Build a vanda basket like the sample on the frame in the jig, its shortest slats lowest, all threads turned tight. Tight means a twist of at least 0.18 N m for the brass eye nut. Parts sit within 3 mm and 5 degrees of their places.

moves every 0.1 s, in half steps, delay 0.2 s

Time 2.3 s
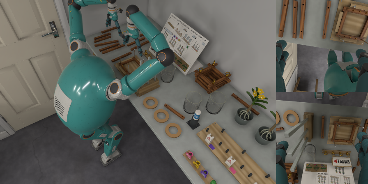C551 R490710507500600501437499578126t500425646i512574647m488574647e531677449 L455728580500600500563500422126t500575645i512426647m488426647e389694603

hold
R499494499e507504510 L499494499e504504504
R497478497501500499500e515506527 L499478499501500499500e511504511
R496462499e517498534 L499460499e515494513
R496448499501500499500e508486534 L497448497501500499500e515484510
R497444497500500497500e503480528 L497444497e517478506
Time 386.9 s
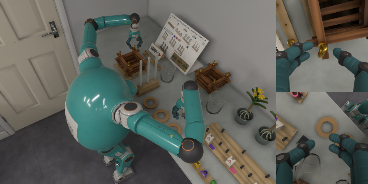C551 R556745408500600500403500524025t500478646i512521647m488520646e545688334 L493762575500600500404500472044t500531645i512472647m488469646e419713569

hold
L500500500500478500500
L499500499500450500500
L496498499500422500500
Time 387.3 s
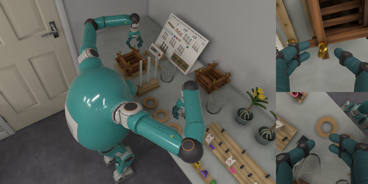C551 R556745408500600500403500524025t500478646i512521647m488520646e545688334 L493762575500600500406500466046t500532645i512469647m488469646e419713569

L496498499500400500500
L497500497501390501500
L497500497501390501500
L497500497500390500500e496490499
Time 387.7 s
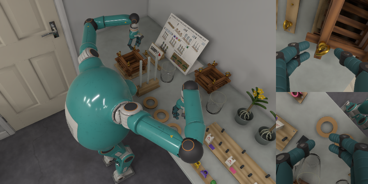C551 R556745408500600500403500524025t500478646i512521647m488520646e545688334 L492762574500600500458500409046t500532645i512469647m488469646e418713569

L499500496500388500500
L500500494500388500500
L500502494500388500500
L501500496501388501500
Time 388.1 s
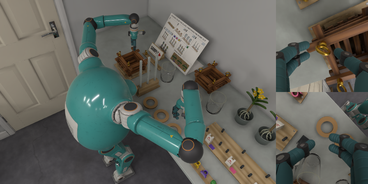C551 R556745408500600500403500524025t500478646i512521647m488520646e545688334 L492762573500600500529500404046t500532645i512469647m488469646e418712569

L503500497501388501500
L503500497500388500500
L504498499501388499500
L504500499501388501500
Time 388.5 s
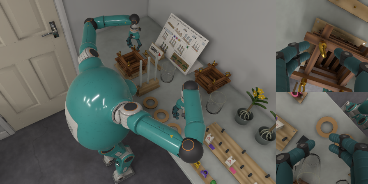C551 R556745408500600500403500524025t500478646i512521647m488520646e545688334 L492762573500600500591500458046t500532645i512469647m488469646e418712569

L504500499501390501500
L506500500500388500500
L506500500500388500500
L504500501500388500500
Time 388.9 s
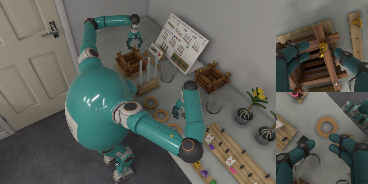C551 R557745408500600500403500524025t500478646i512521647m488520646e545688334 L493762573500600500592500539046t500532645i512469647m488469646e419712569

L503500503501388501500
L503500503501388501500e503492500
L503500503501388501500
L501500504500388500500
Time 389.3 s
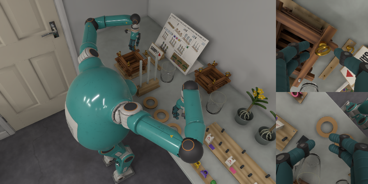C551 R556745408500600500403500524025t500478646i512521647m488520646e545688334 L494762573500600500533500595046t500532645i512469647m488469646e420712569

L500500506500390500500
L499500504501388501500
L499500504501392501500
L499500504500412500500
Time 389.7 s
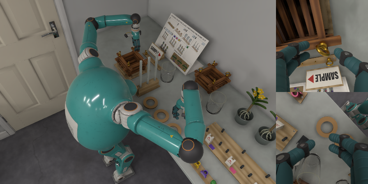C551 R556745408500600500403500524025t500478646i512521647m488520646e545688334 L494762574500600500451500587046t500532645i512469647m488469646e420711569

L497500503500436500500
L499500501500466500500
L500500500
hold
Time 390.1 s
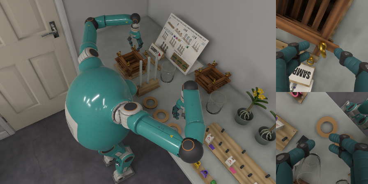C551 R556745408500600500403500524025t500478646i512521647m488520646e545688334 L494762575500600500416500554046t500532645i512469647m488469646e420711569

L500500500500500500500
hold
Lt500491500i500510500
Lt500483499i500514499
Lt500481498i500516497
Lt500481496i500516495
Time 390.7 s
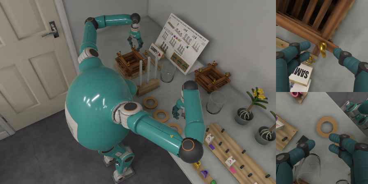C551 R556745408500600500403500524025t500478646i512521647m488520646e545688334 L494762575500600499416500553034t500524645i512476646m488469646e420711569

Lt500482495i500515495
Lt500482494i500514496
Lt500482493i500513496
Lt500483493i500512496
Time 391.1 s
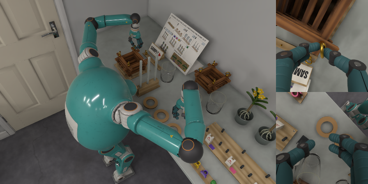C551 R556745408500600500403500524025t500478646i512521647m488520646e545688334 L493762575500600499415500553007t500505642i512493642m488469646e419711569

Lt500483493i500513495
Lt500492496i500510496
Lt500493494i500509496
Lt500494494i500508496
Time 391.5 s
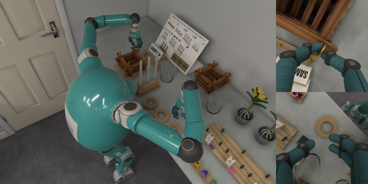C551 R556745408501600500403501524025t500478646i512521647m488520646e545688334 L493762575500600500415500553002t500501643i512495643m488469646e419711569

Lt500495496
L503498497500504500500t500496497
L503498497500524500500
L503500497500548500500
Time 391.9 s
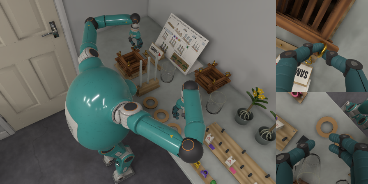C551 R556745408500600500403500524025t500478646i512521647m488520646e545688334 L493762575500600499416500554004t500503642i512496642m488469646e420711569

L504500496500576500500
L503498494499600499500
L503498494499610499500
L500500494500612500500
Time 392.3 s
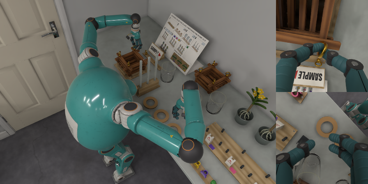C551 R556745408500600500403500524025t500478646i512521647m488520646e545688334 L494762574500600500455500590005t500504642i512496642m488469646e420711569

L500500494500612500500
L497500494499612499500
L497500494499612499500
L496500496500612500500
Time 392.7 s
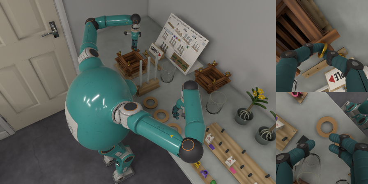C551 R557745408500600500403500524025t500478646i512521647m488520646e545688334 L494762573500600500537500593005t500504642i512496642m488469646e420712569

L496500496500612500500
L494500497500612500500
L494500500500612500500
L494500500500612500500t500491495
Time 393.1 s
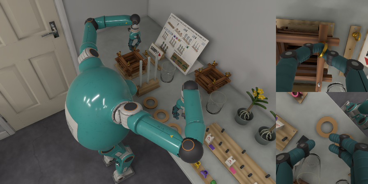C551 R557745408500600500403500524025t500478646i512521647m488520646e545688334 L493762573500600500594500535005t500504642i512497642m488469646e419712569

L493500501499610499500
L494500503499612499500e493492499
L496498504500612500500t500491496
L496498504500612500500
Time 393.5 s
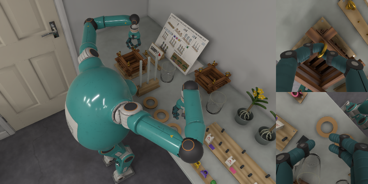C551 R557745408500600500403500524025t500478646i512521647m488520646e545688334 L492762573501600500589499454004t500504642i512496642m488469646e418712569

L497500506500612500500
L499500507500612500500
L500500506500610500500
L501500507500612500500
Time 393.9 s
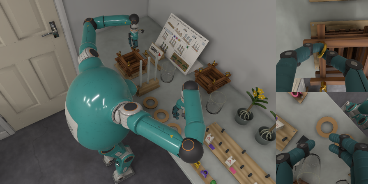C551 R556745408500600500403500524025t500478646i512521647m488520646e545688334 L492762573500600500525500403004t500503642i512496642m488469646e418712569

L501500507500612500500
L504500507499612499500
L506500506499612499500
L507500504500608500500
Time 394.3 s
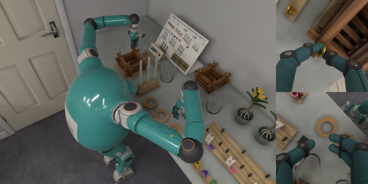C551 R556745408500600500403500524025t500478646i512521647m488520646e545688334 L492762574500600500437500423004t500503642i512496642m488469646e418713569

L506500503500588500500
L506500503500564500500
L504500501500534500500
hold
